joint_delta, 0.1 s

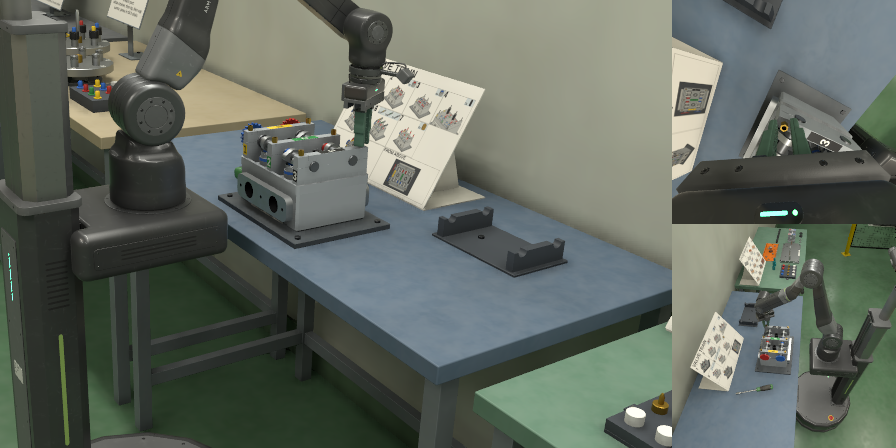R joints 8 30 96 0 54 51, 481 -125 187, 0 0 -100, -86 -51 0, 17. Torso joints 545. Base. Camera -646 -1530 695, 57 74 -36, 81 -59 5

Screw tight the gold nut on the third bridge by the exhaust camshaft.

R499499500500500226500 B500500500
